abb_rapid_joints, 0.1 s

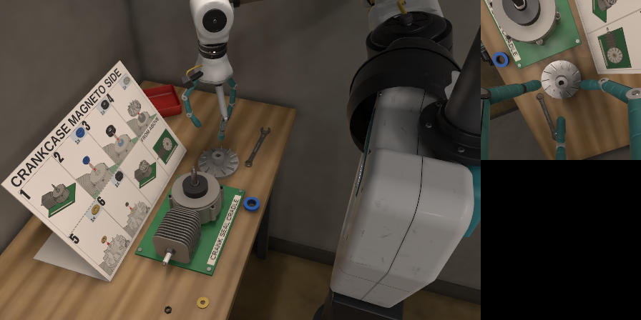R joints 71 82 -78 113 -96 83 -99, 393 -371 148, 1 0 -100, 65 -76 1, 69, tips 0 -41 199, 35 21 199, -35 21 199. Torso joints 434. Base. Camera 81 346 815, 23 -67 -71, -94 -33 0
MoveAbsJ [71.0,82.1,-78.2,113.5,-96.0,83.5,-98.8], vmax, fine, tool0;
g_MoveTo 69.3;
Set_thumb [0.0,-41.2,199.3];
Set_index [35.4,20.5,199.3];
Set_middle [-35.5,20.7,199.0];
Set_torso [433.6];
Set_base [0.0,0.0,0.0];

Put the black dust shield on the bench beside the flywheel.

MoveAbsJ [76.3,78.1,-77.1,117.1,-93.5,90.2,-91.7], vmax, fine, tool0;
g_MoveTo 69.7;
Set_thumb [0.0,-41.4,199.3];
Set_index [35.6,20.8,199.3];
Set_middle [-35.7,21.0,199.1];
Set_base [-0.1,0.0,0.0];
